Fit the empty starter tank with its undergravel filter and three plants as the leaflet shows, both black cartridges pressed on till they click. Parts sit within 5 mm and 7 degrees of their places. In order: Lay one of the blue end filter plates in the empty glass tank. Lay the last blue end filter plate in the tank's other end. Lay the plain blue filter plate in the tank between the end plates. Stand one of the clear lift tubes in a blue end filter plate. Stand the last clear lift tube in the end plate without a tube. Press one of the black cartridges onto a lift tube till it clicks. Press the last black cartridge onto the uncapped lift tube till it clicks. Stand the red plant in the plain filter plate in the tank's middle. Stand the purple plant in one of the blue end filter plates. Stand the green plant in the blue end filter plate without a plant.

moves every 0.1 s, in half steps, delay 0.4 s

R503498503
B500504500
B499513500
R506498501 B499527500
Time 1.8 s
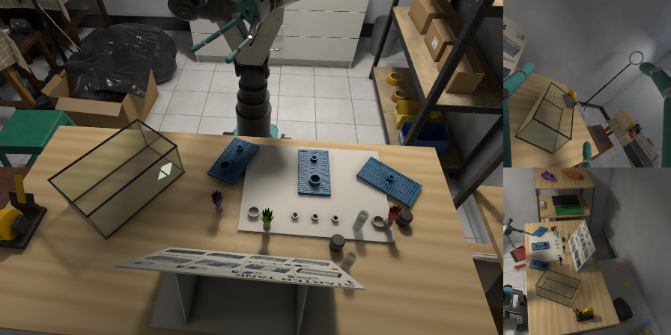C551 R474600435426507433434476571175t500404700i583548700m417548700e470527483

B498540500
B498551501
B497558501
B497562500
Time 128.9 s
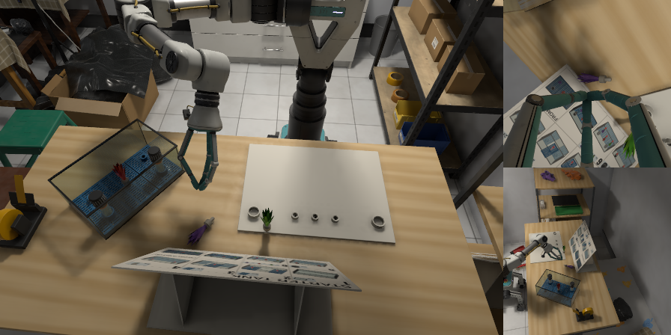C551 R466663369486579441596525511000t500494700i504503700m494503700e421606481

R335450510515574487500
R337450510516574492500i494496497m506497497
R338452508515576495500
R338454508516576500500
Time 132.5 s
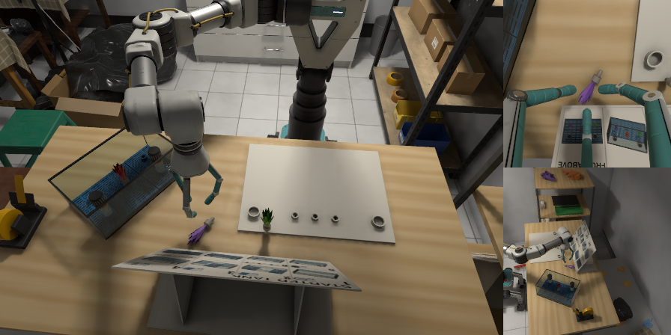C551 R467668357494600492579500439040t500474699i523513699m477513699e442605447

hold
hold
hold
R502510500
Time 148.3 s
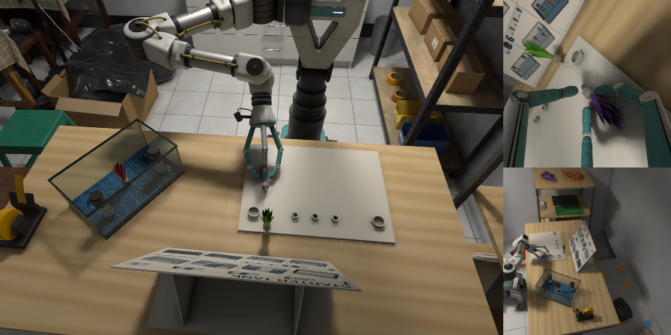C551 R511685392503563423497577563033t500477700i520511700m480511700e425621471

hold
R501500502t500505500i495498500m505497500
R501502502
Rt500501500i499500500m501500500
R504502501t500505499i494496498m506497498
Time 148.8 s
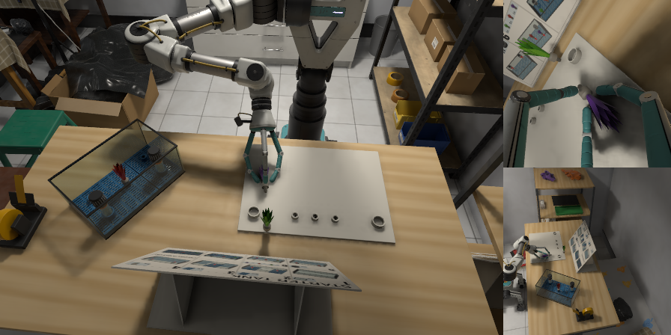C551 R511688391504563422497578563033t500477700i520511700m480511700e425623471

R504502501t500502500i499499500m501499500
R504502501t500504499i495497499m505497499
Rt500499501i501501501m498501501
hold
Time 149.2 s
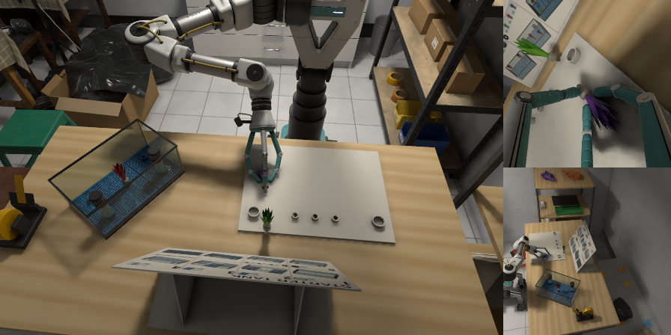C551 R511689391504563422497578563025t500481699i516510700m484509700e425624471

hold
hold
R502500500t500501499i496498500m504498500
hold
Ri496497500m504498500
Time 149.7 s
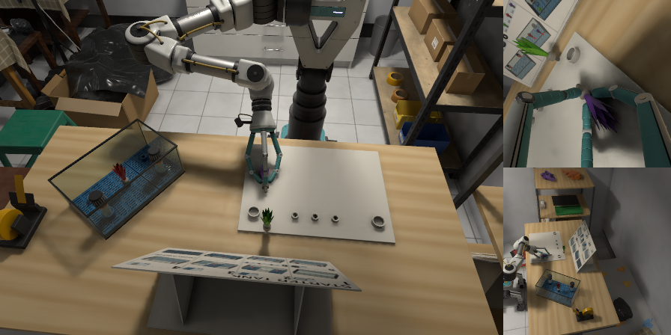C551 R511690391504563422497578563020t500483700i514508699m486508699e425624471

Rt500500501i499500500m504498500
Rt500502500i496498499m503498499
Rt500507498i491495497m508496497
Rt500510496i488493495m511494495
hold
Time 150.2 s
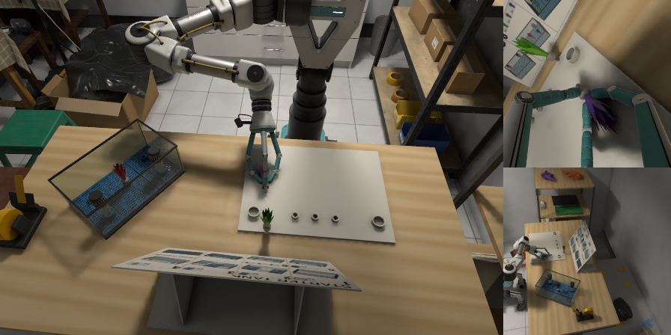C551 R511690391504563422497578563016t500482699i511506700m489506700e425624471

R501500502
Rt500508498e497492505
hold
hold
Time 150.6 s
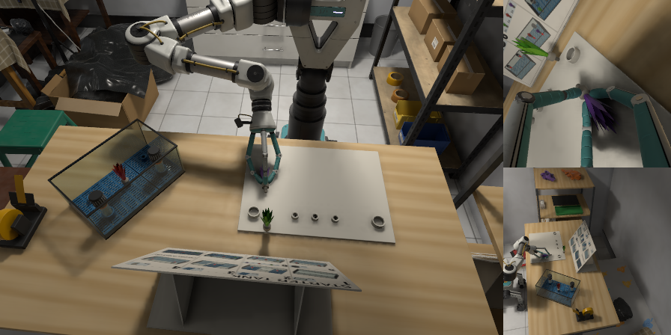C551 R511690391504563422497578563013t500484699i510506700m490505699e425624471

hold
hold
R503494503
R503490503
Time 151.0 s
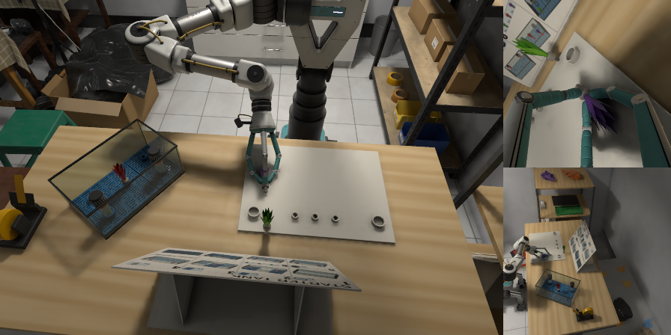C551 R511690391504563422497578563013t500484699i510505700m490505699e425623470

R504486501
R502482500
R502478500
R502472500i489496496
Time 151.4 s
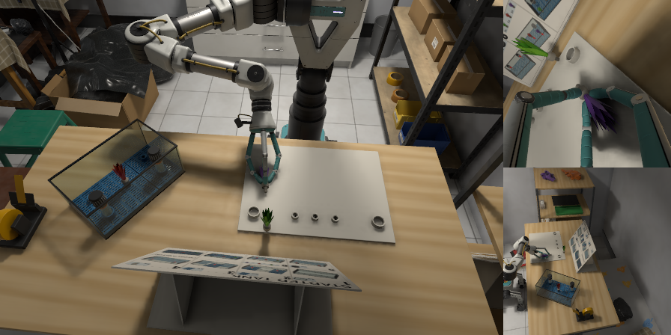C551 R511690391504563422497578563013t500484699i510505699m490505699e425623470

R502468500t500503499m511496496
R501466502
R501474502
Rm511497496
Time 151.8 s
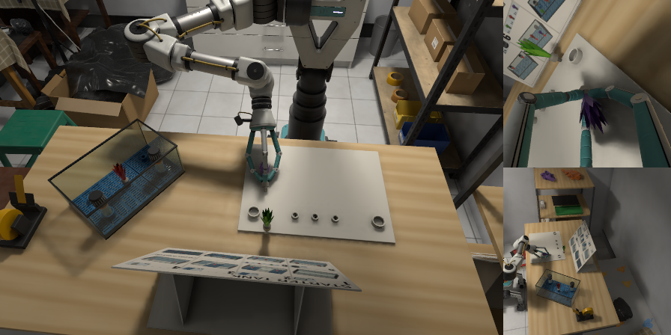C551 R511687391504563422497578563009t500488698i510504699m490503699e425622470

hold
hold
Ri488496496
hold
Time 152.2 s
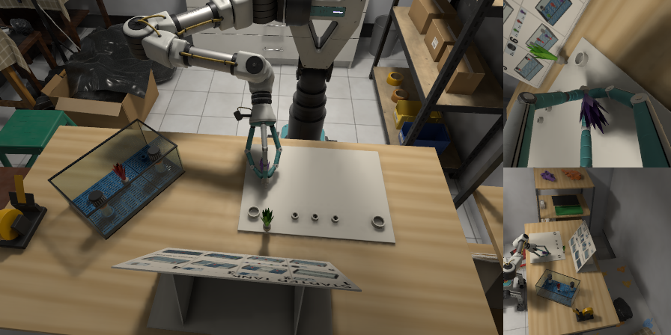C551 R511683391504563422497578563009t500488698i510504699m491503699e425620471

R502494500
R500480500
R492462498503500503500
R467450490513498505500
R439446481526496510500i488497496
R404440471538492513500e476448566
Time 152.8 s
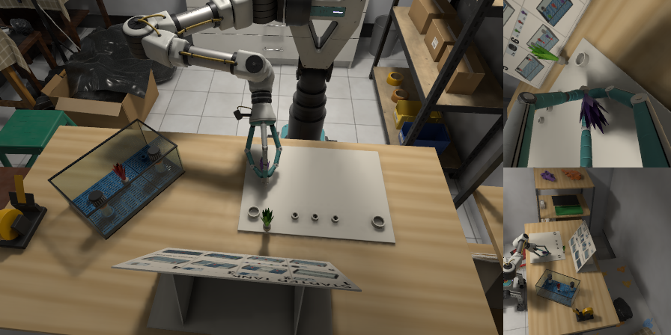C551 R511682391504563422497578563008t500488698i510504699m491503698e425620471

R383434464548488516500
R368430458554486517500
R364428457556484515500
R362430457556484515500
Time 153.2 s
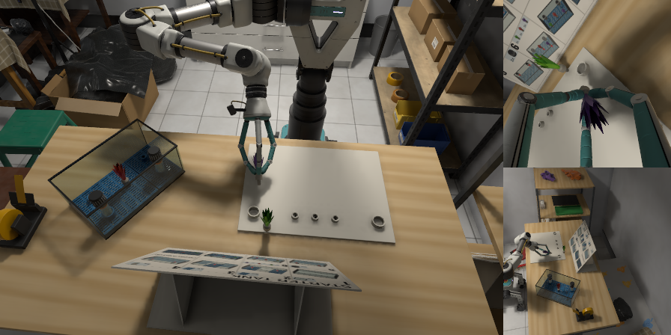C551 R505676389502569428493572569008t500488698i509504699m491503698e423616475

R362430457558482514500
R362432457558482514500m511498496e530462437
R362434457559482512500
R361434454557482512500
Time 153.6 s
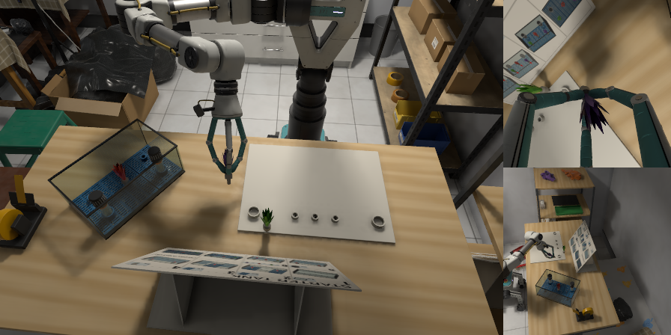C551 R483667384498587451482548586008t500488698i509504699m491503698e421608481

R361436454557482512500
R368442458553484509500
R379446463550484508500
R402456472541488508500
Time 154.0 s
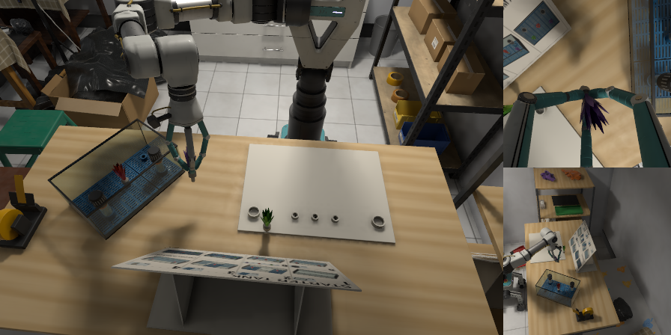C551 R463659379496597478472520594008t500488698i509504699m491504698e425603472

R427464480531490507500
R453476489519494507500
hold
R489492502503498503500
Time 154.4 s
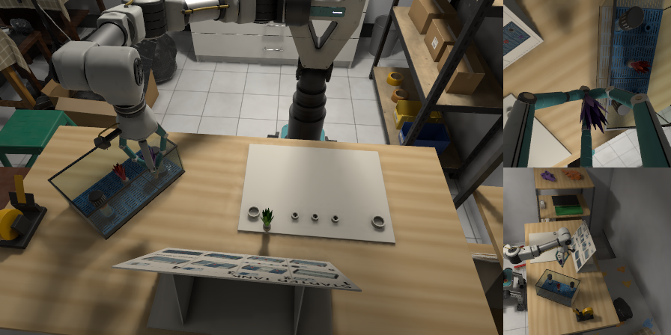C551 R439649373493599510462487592008t500488698i509504699m491504698e436596455

hold
R501498502
R503498503500500502500
hold
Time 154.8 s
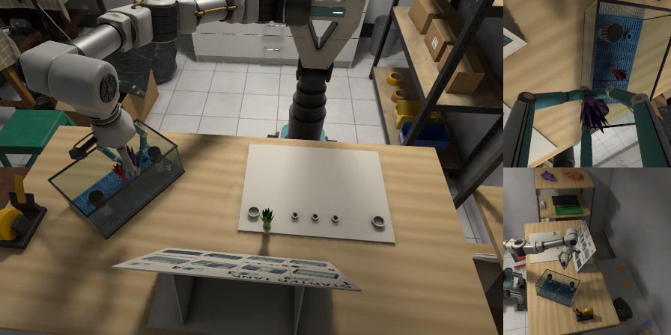C551 R431645371490597521459477588008t500488698i509504699m491504698e447592444

hold
hold
B500494500
B501483500
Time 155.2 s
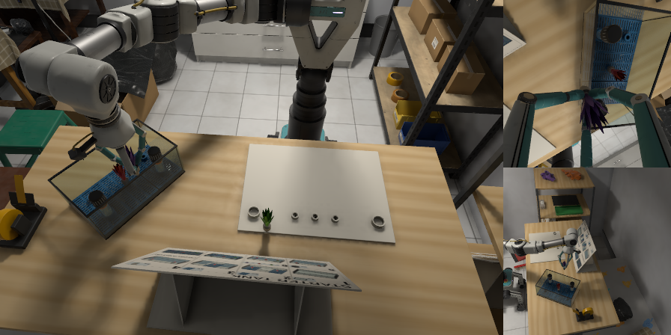C551 R431645371489597521459476588008t500488698i509504699m491504698e447592444

B501468500
Ri487497495 B502455500
Rm512498496 B502446501
B502443501
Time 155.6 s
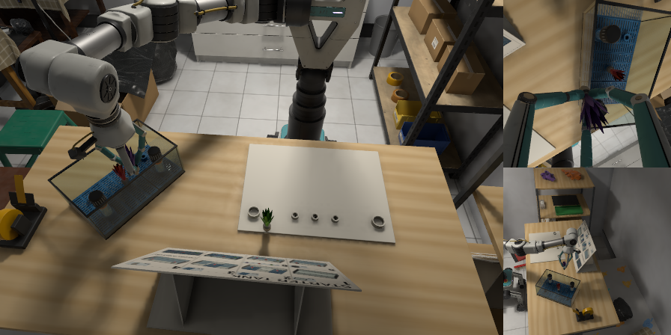C551 R430645371489597521459476588008t500488698i509504699m491504698e446592444

B502444500
B502448500
B502457500
B501468500
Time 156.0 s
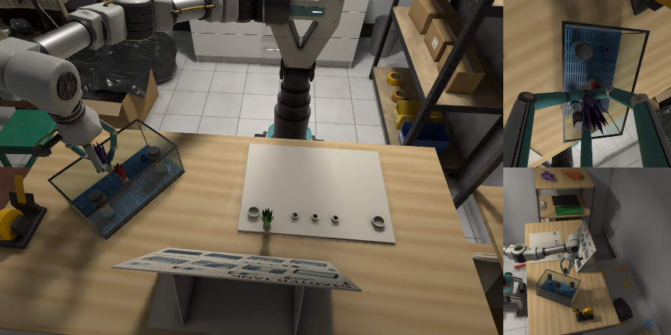C551 R410645373489597521459476588008t500488698i509504699m491504698e429592446

Rt500502499 B501481500
hold
hold
Ri488497496
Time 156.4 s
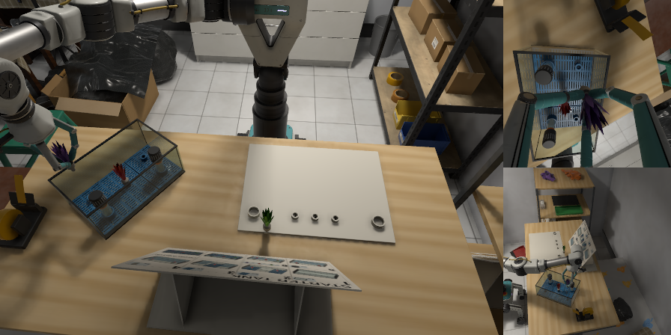C551 R387646376490597521459476588008t500489698i509504699m491504699e407592448

hold
Rt500502500
hold
hold
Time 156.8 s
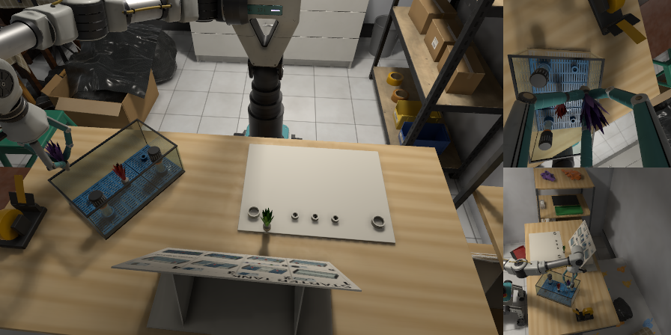C551 R386645375489597521459476588008t500488697i509504699m491504698e402591448

hold
hold
Ri487497495
hold
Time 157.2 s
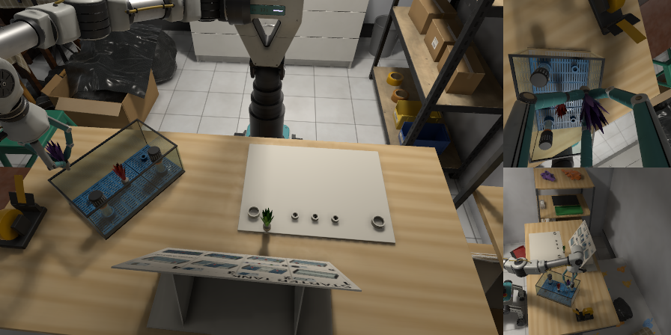C551 R386645376489597521459476588008t500488698i509504699m491504698e402592448

hold
R503512503500502500500
R505530503500506500500
R505550503500508498500
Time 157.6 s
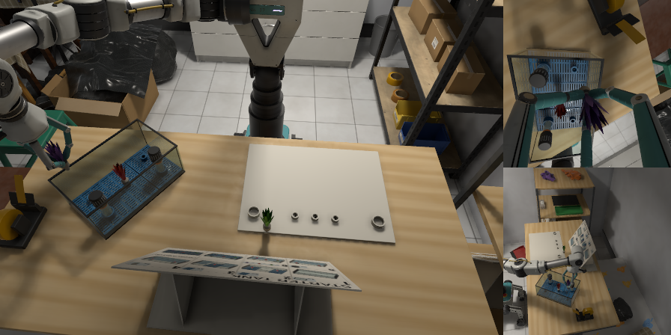C551 R385645376489597521459476588008t500488698i509504699m491504699e402592449

R505562503500510498500
R505576503
R505588503
R503596505
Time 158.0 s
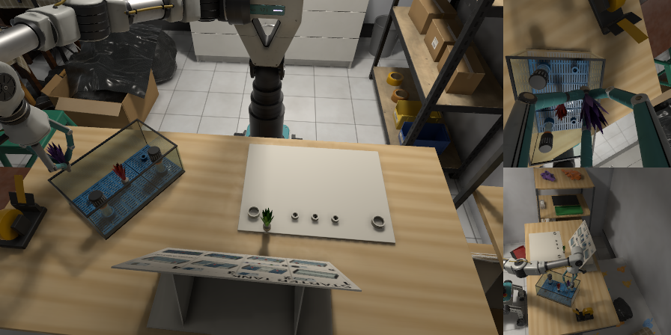C551 R385648376490597522460476589008t500488698i509504699m491504699e402593449

R503596503
R503582503
R503564503
R501540504
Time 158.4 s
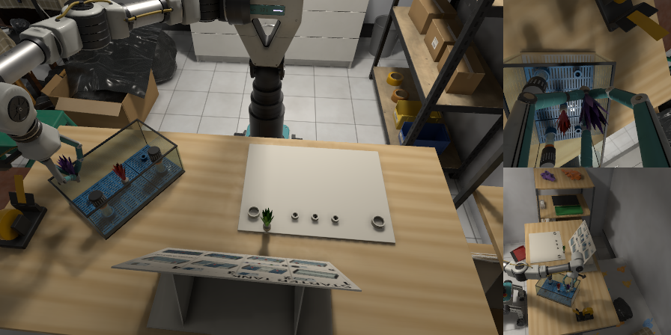C551 R386661376491597522464476590008t500488698i509504699m491504699e399599449

hold
R503504503i488498496
hold
hold
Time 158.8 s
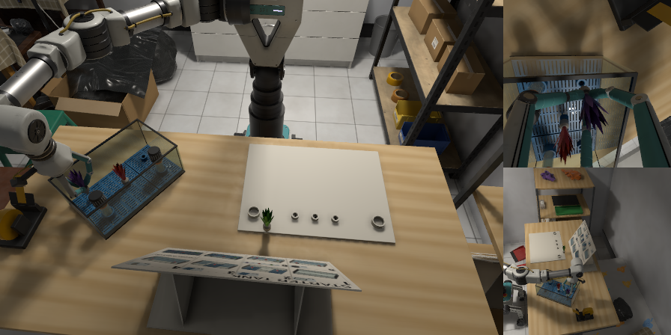C551 R386674376491597522464476590008t500488698i509504699m491504699e397605450

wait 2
R501500502
R501504502
R501508502
R501510502
R503512503
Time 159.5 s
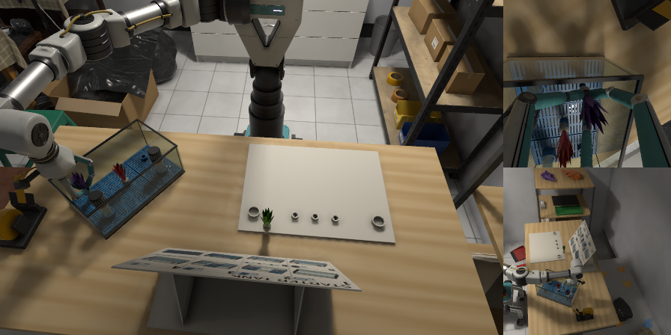C551 R386676376491597522464476590008t500488698i509504699m491504699e397607450

R503512503
R503512503
R501512502
R501510502
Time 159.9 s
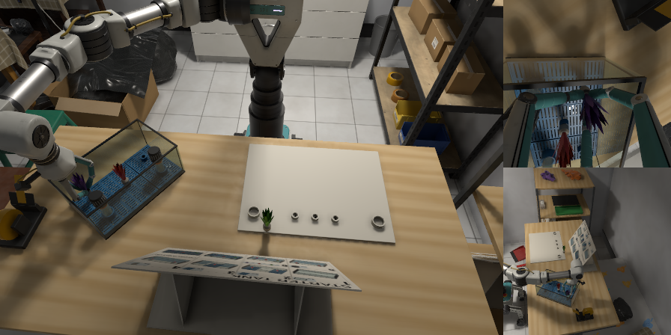C551 R386677376491597522464476590008t500488698i509504699m491504699e397607450

R501510502
hold
R503502503
hold
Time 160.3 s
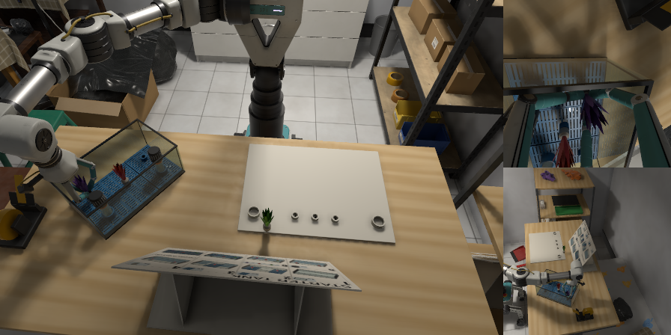C551 R386680376491597522464476590008t500488698i509504699m491504699e397608450

hold
hold
Rt500501500i494499498m506499498
Rt500499500i500500501m500500501
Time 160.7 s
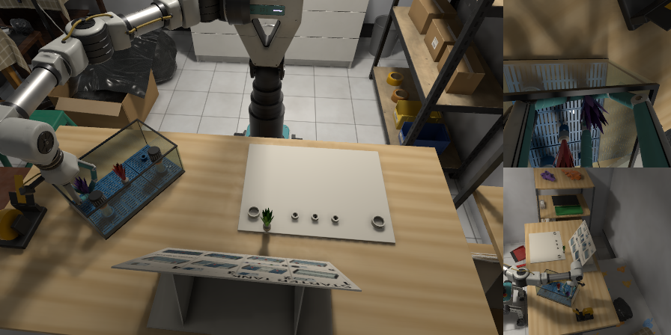C551 R386681376491597522464476590008t500488698i509504699m491504699e397609450

Ri501500500m499500500
Rt500498500i501501500m499501500
Rt500498500i501501499m498501499
Rt500497500i502502500m498502500
Rt500490501i509506500m492506500
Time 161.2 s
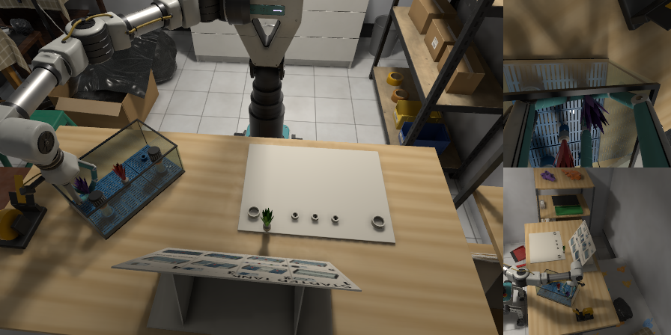C551 R386681376491597522464476590011t500488698i510505700m490504699e397609450

Rt500486501i513508500m488508500
Rt500490501m490507500
hold
Rt500498501m498501501
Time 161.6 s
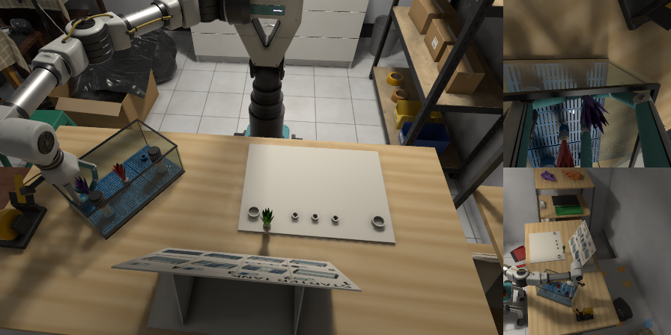C551 R386681376491597522464476590016t500484698i512506699m487506699e397609450

hold
R502486500
R501468502t500499500
R502436500
R501404502
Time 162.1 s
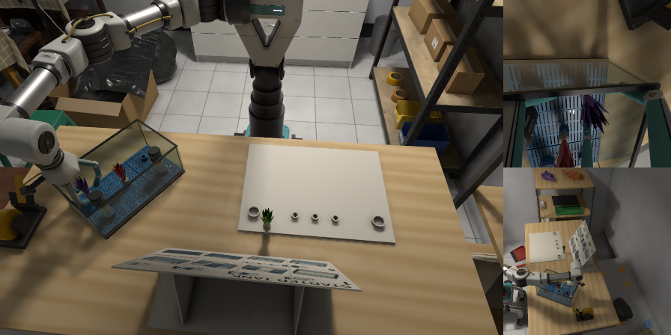C551 R386681376491597522463476590044t500472700i525514699m475514699e396609450

R512382501496504501500
R527378500489510502500t500501500
R556392497477520503500
R588418495462534503500
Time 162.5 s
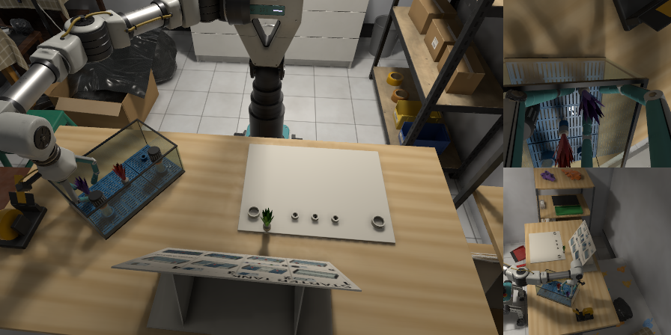C551 R386676376491597522463476590044t500471700i525514699m475514700e397608450

R619450492448546502500
R638476490438554499500
R649492489436558493500e452514562
R655502488435560486500
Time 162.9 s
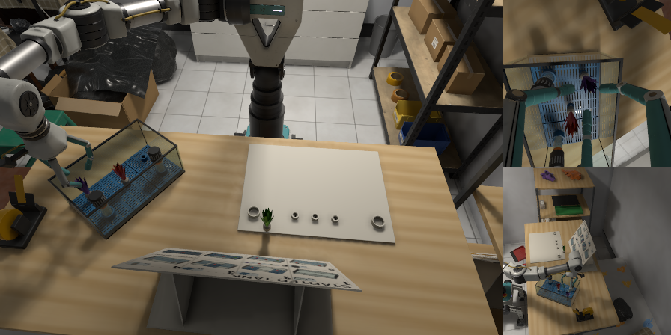C551 R389660375491598517468481593044t500471700i525514699m475514700e396600452

R660506487439562479500
R666510485443564472500
R672510480453564464500
R674510476463562458500
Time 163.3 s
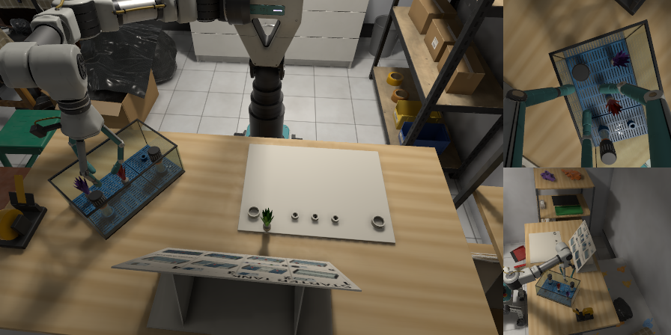C551 R411655370491598485498515599044t500472700i525514699m475514700e388600462

R675510474474562453500e541512440
R673508472484562449500e554508429
R672508472494560447500e567508419
R672508470503560445500e576512416
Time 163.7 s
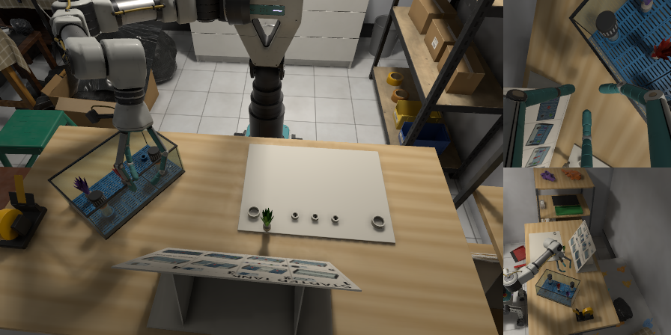C551 R434656366493592460530540587044t500472700i525514699m475514700e386602465

R671508467511560445500
R671508467519560445500
R669506467525558446500
R662506467529556447500
